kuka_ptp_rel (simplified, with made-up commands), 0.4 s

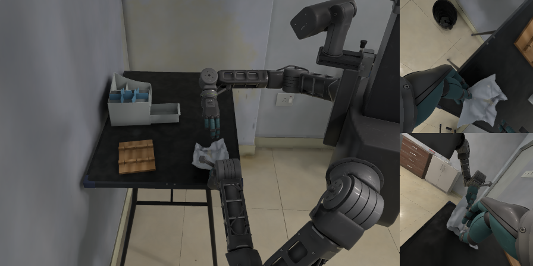R joints 62 46 -62 77 124 -90 -83, 511 -195 854, -16 26 -95, -34 89 30, 22, tips 15 28 124, 24 65 125, 6 65 125, -10 40 66. L joints 28 31 -49 122 45 -72 161, 451 -35 826, 27 -93 -26, -13 -30 94, 0, tips 18 -46 125, 22 -57 128, 5 -39 121, -13 -47 122. Torso joints 235. Base. Camera 175 897 1737, 27 -74 -61, -94 -35 2

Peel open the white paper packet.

R: PTP_REL {A1 7.24, A2 -2.27, A3 -5.54, A4 3.79, A5 -8.99, A6 -0.79, A7 6.61}
R: GRIP(20.0)
